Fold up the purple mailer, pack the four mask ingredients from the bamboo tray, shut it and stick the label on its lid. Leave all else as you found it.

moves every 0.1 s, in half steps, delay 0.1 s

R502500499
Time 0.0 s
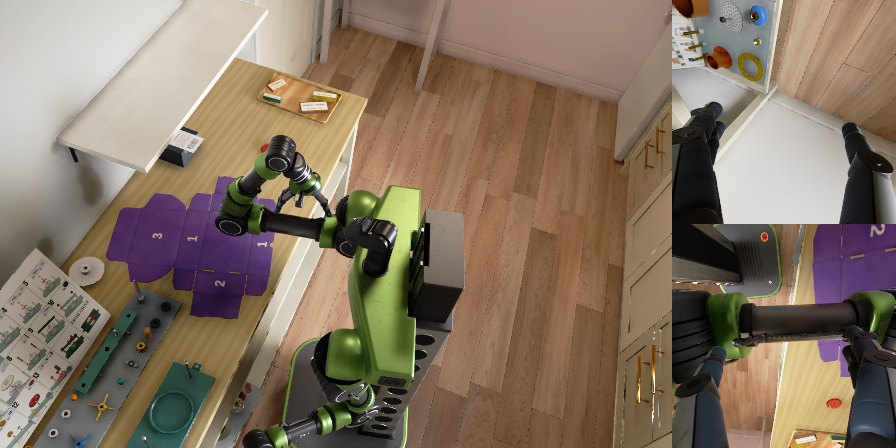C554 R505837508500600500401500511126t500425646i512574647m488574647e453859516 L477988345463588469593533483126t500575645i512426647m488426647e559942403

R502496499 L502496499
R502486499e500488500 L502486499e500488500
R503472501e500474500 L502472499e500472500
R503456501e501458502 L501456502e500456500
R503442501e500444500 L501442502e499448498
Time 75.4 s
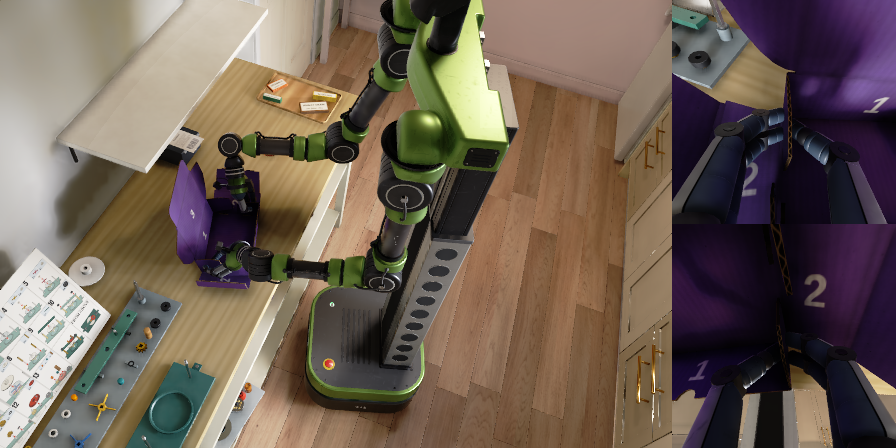C554 R461882542530595499505500600000t500494643i512507645m488509645e531820563 L437885484423563504505500600000t500508644i512494646m488495645e562825453

R504504500500500500500 L516514499501500524500
hold
hold
hold
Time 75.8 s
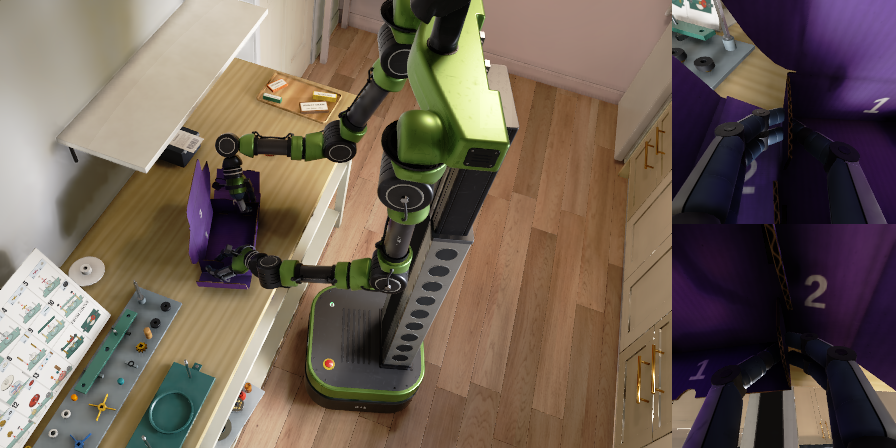C554 R461882542531595499505499600000t500494643i512507645m488509645e530820563 L438885484416554504505500600000t500508644i512494646m488495645e564825453

hold
hold
hold
Rt500519489i500482491m500484492
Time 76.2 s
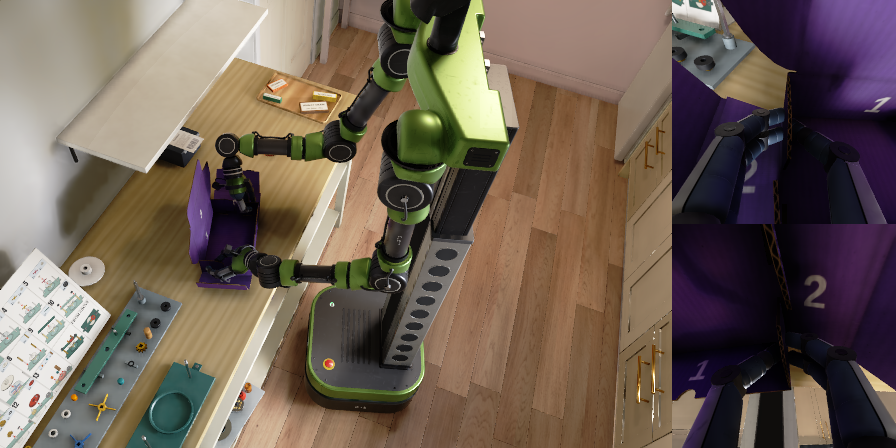C554 R461882542531595499505499600000t500494643i512507645m488509645e530820563 L438886484417556504505500600000t500508644i512494646m488495645e564825453

R504502498t500507497i500494498m500494498
R504500498t500499500i500501500m500501500
R504498498t500498500i500502500m500502500
Rt500497500i500503500m500503500
R502496498t500496500i500504500m500504500
Rt500484501i500514501m500514501
R500490498t500479501i500519501m500519501
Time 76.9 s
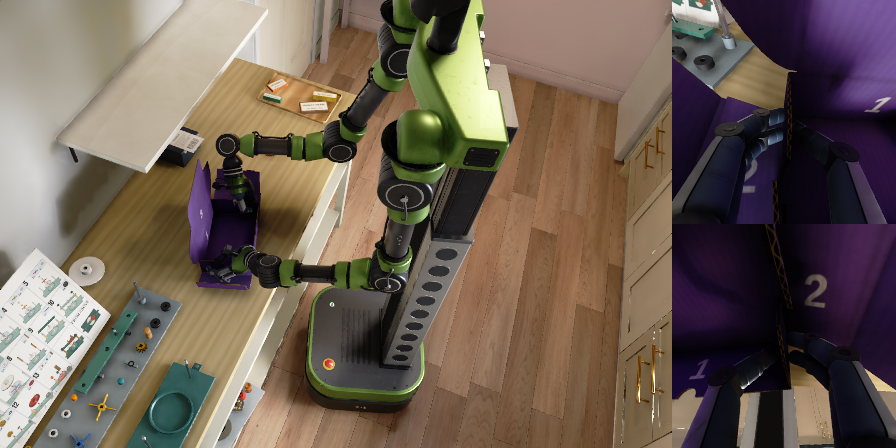C554 R461882542531595499505500600004t500490644i512511646m488512645e531820563 L438886484417556504505500600000t500508644i512494646m488495645e564825453

R502472500m500514501
R502450500m500508500
R502432500m500503500
R502426502498500502500
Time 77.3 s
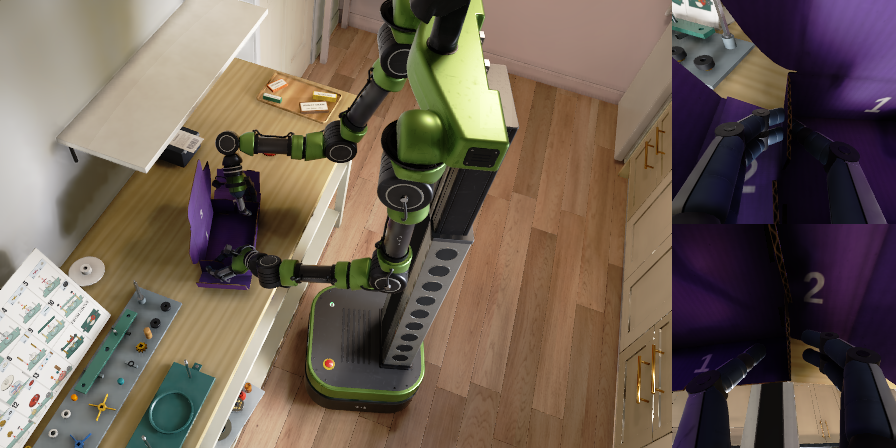C554 R461879542531595499505500600041t500471645i512528647m488528646e531820563 L438886484417556504505500600000t500508644i512494646m488495645e564825453

R503424516494494510500
R503428530489486522500
R504436540485480531500
R504446544483478537500
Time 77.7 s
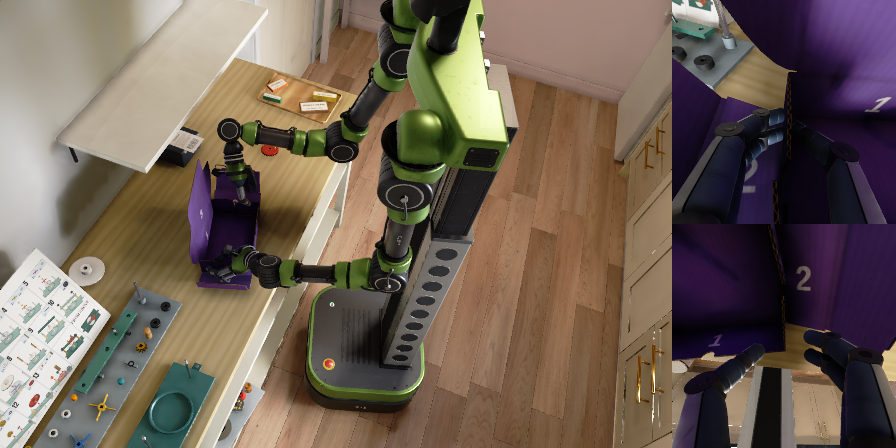C554 R461865545524597496501504600043t500469645i512530647m488530646e535821564 L438886484417556504505500600000t500508644i512494646m488495645e564825453

R500458544485478539500
R494468544485480539500
R488476546487480539500
R482484549488480540500
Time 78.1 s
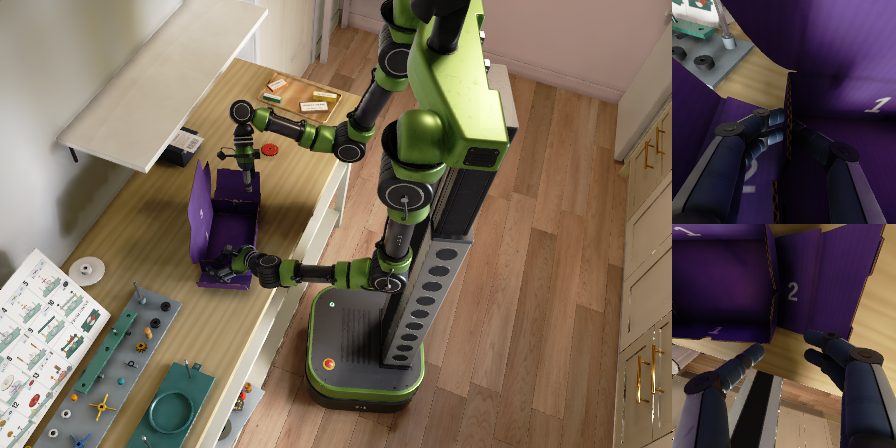C554 R460859551506599490489510599043t500469645i512530647m488530646e539822566 L438886484417556504505500600000t500508644i512494646m488495645e564825453

R474492557490480540500
R468498563490482542500
R463500569492482542500
R461500572492482542500
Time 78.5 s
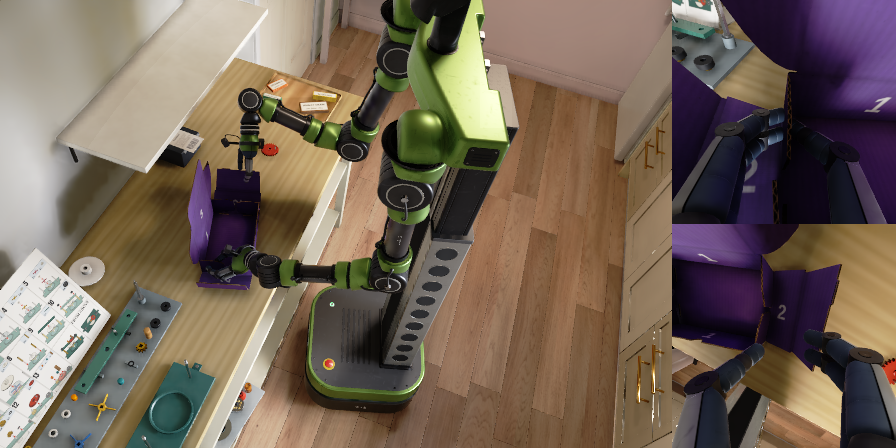C554 R455857561482597482474513596043t500469645i512530647m488530646e543823569 L438886484417556504505500600000t500508644i512494646m488495645e564825453

R461500574494484542500
R463500571496484544500
R466502563498484544500
R472504555498484544500
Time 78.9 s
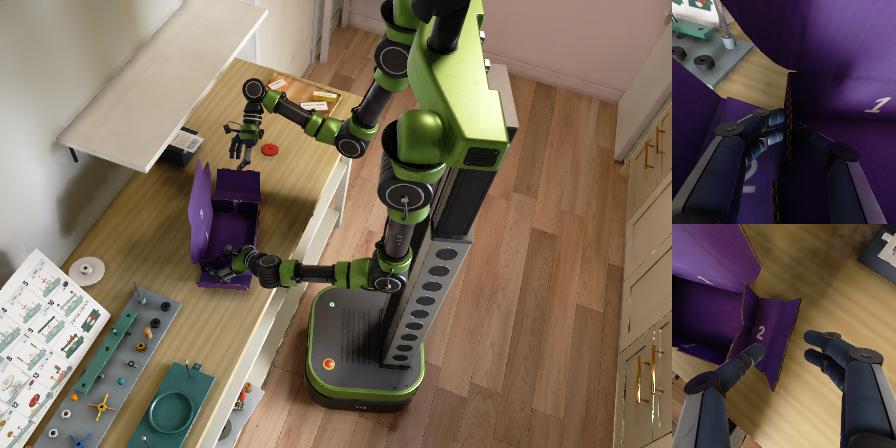C554 R448857573462589476462509592043t500469645i512530647m488530646e542823572 L438886484417556504505500600000t500508644i512494646m488495645e564825453

R480508543500486544500 Lt500473484i500522487
R487514531500486546500
R493522520502488546500
R496530512502488546500
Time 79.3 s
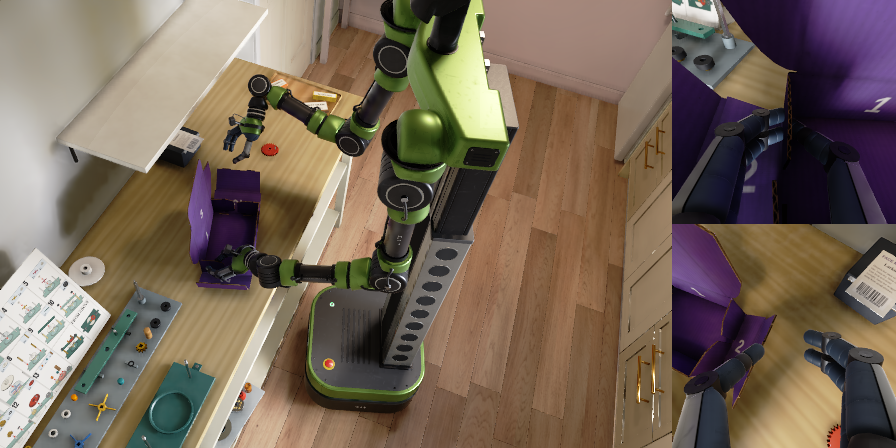C554 R444858579445579471454501589043t500469645i512530647m488530646e544823573 L438886484417556504505500600000t500509644i512494646m488495645e564825453

R498544508504488546500
R502562502504488544500
R504584496503492532500
R504598492
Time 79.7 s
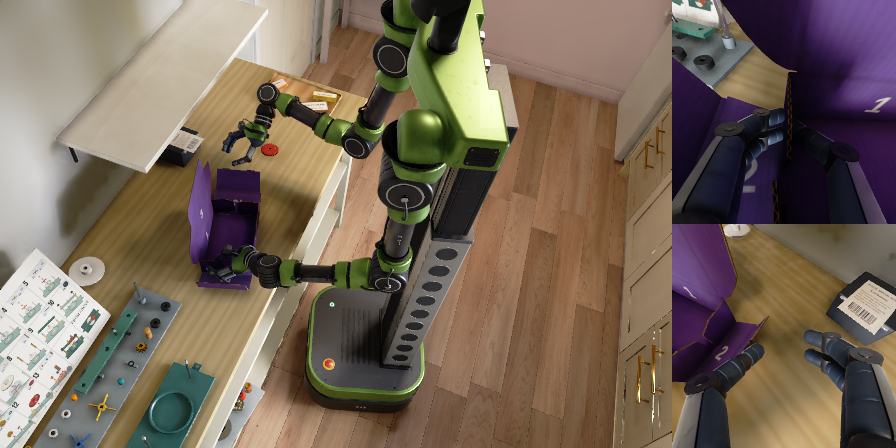C554 R443866581428561467449486585043t500469645i512530647m488530646e549824571 L438886484417556504505500600000t500509644i512494646m488495645e564825453

R504576492
R502544494
hold
hold
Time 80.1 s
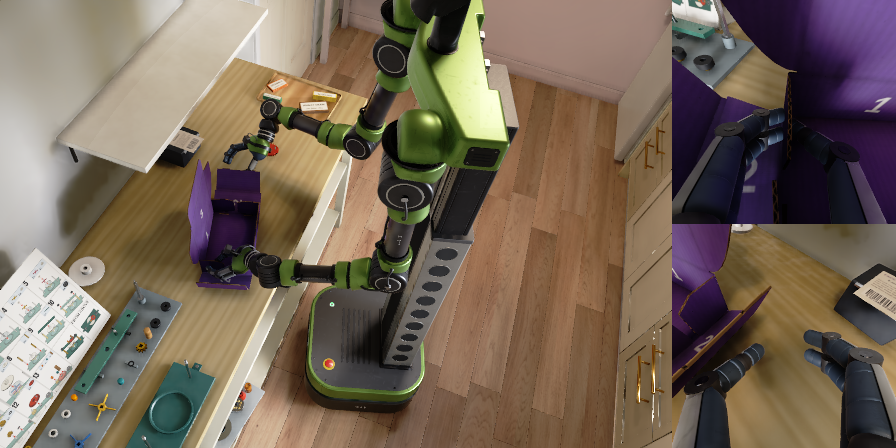C554 R443877580425557467449483584043t500469645i512530647m488530646e549824571 L438886484417556504505500600000t500509644i512494646m488495645e564825453

hold
hold
R505480476500502498500
R506462454498504498500
R508448436488510494500
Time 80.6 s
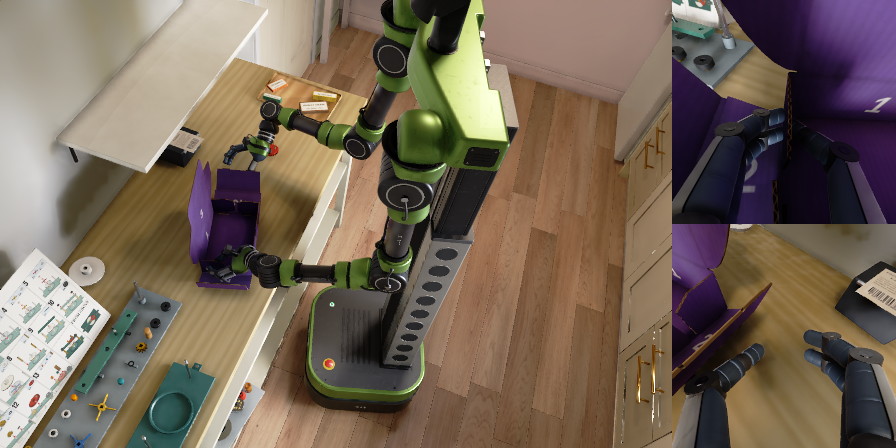C554 R443877580425558467449483585043t500469645i512530647m488530646e549824571 L438886484417556504505500600000t500509644i512494646m488495645e564825453

R505444432476516491500 L506506500
R503448428465520487500t500499501
R503456426461522487500
R501468424460524488500
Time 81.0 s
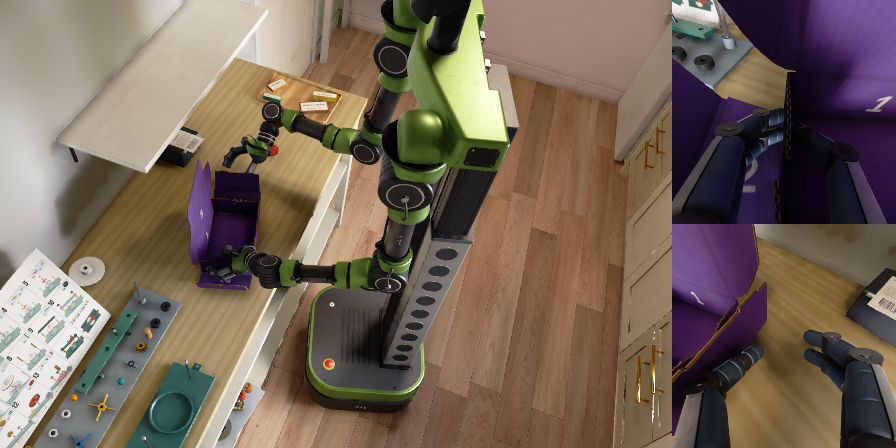C554 R444869569426558467455494589043t500469645i512530647m488530646e555825567 L438886484417556504505500600000t500509644i512494646m488496645e564825453

R503478422459524486500
R501488422459522486500
R503498422459522486500
R501508424461522487500
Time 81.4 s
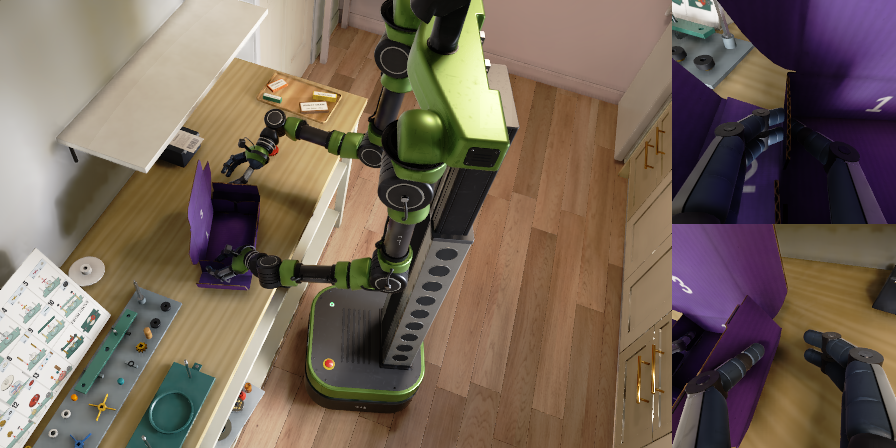C554 R444865555426556463470520593043t500469646i512530647m488530646e561825564 L438886484417556504505500600000t500509644i512494646m488496645e564825453

R501518426465522485500
R501530432473524485500t500499500
R500542440481526483500
R498552458497528484500
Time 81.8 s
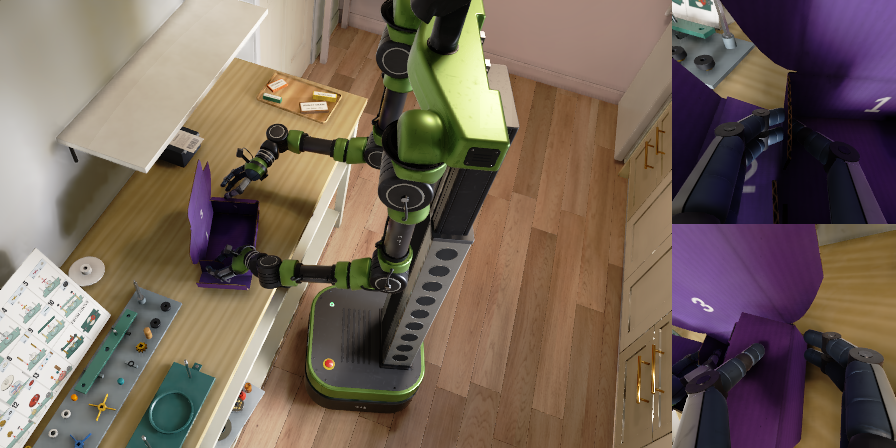C554 R444867545426555462482538591043t500470646i512530647m488530646e564825563 L438886484417556504505500600000t500509644i512494646m488495645e564825453

R493558478512526488500t500498500
R488556490526520495500
R486552495534514503500
R486548493540508506500
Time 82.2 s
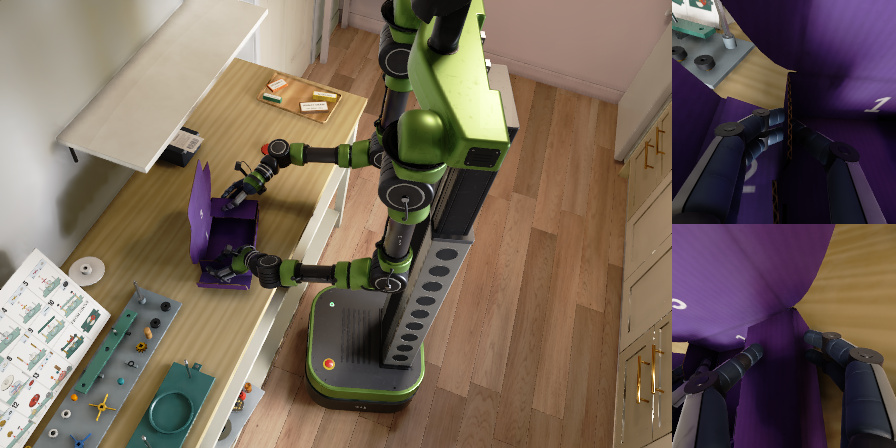C554 R443876540425562474499537593045t500468646i512530647m488531646e567825564 L438886484417556504505500600000t500509644i512494646m488495645e564825453

R488542492544504506500t500501500
R492536492546502504500
R496528492544500502500
R500518494532500501500t500502500
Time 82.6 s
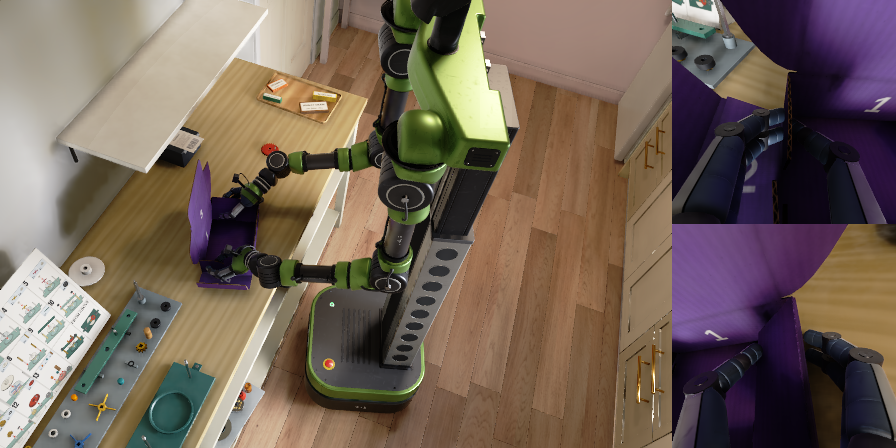C554 R440883539423563492501514599045t500468646i512530647m488531646e566825564 L438886484417556504505500600000t500509644i512494646m488495645e564825453

hold
R502502500508500500500
hold
hold
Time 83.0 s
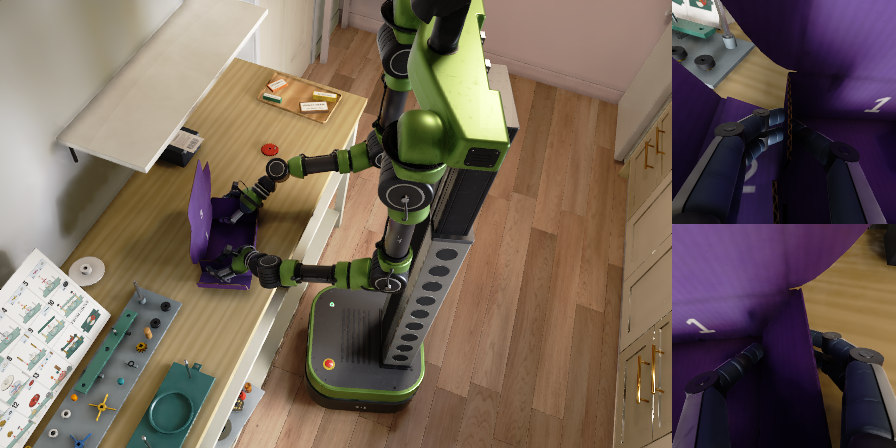C554 R440885539423564501501500600044t500469646i512530647m488530646e566825564 L438886484417556504505500600000t500509644i512494646m488495645e564825453

hold
R500502502504500500500i500495500
R500506504508500500500
R500506506510500502500i500495500
R502506506512500502500t500506498i500496499m500496499
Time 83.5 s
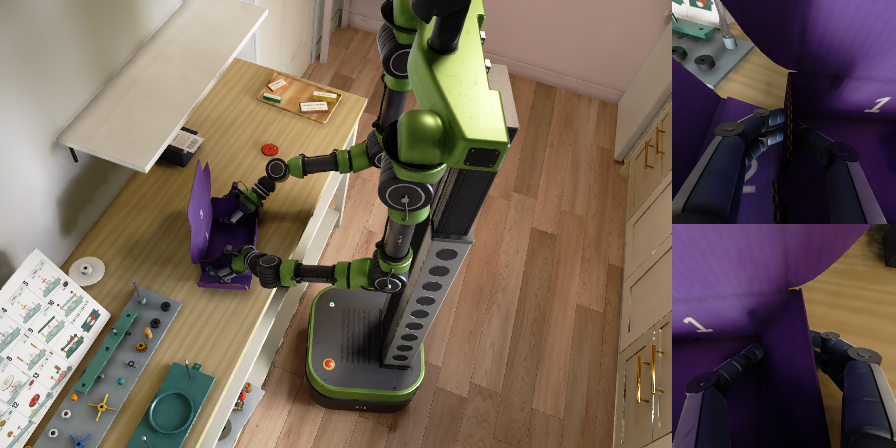C554 R440886539423564502501498600043t500469646i512528647m488530646e565825564 L438886484417556504505500600000t500509644i512494646m488495645e564825453

R502504508t500519494i500488496m500486497
R502502508t500530488i500479492m500477493
R500500506502500500500t500528488i500478492m500478493
Rt500524490i500475491m500480494
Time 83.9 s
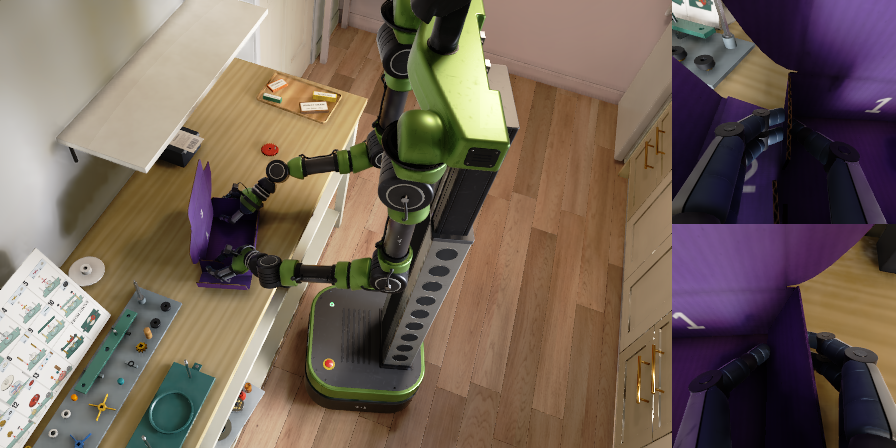C554 R440887541423563505501493600025t500480642i512522645m488521644e565825564 L438886484417556504505500600000t500509644i512495646m488495645e564825453

Ri500475491m500480493
Rt500520492
Ri500476491m500481493
Ri500476490 Lm500523488
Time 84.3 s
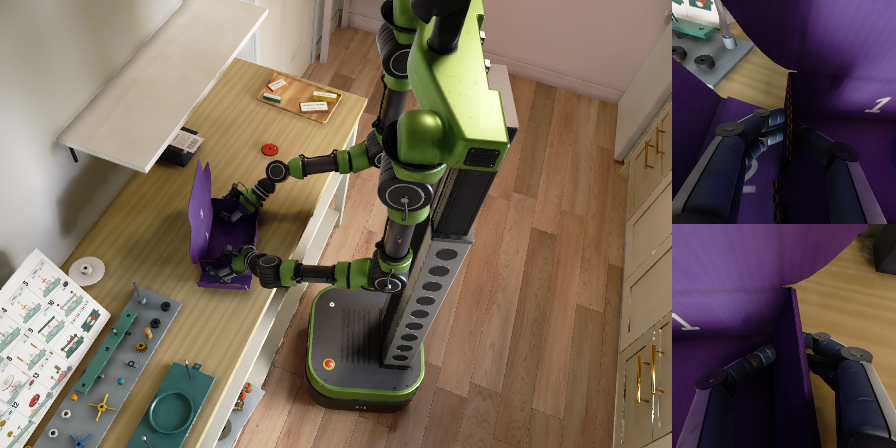C554 R440887541423563507502492600015t500485641i512518645m488517644e565825564 L438886484417556504505500600000t500509644i512495646m488495645e564825453

R504498500490496498500
R504498502482496499500
R504496504476496499500
R504496506474496501500m500480492
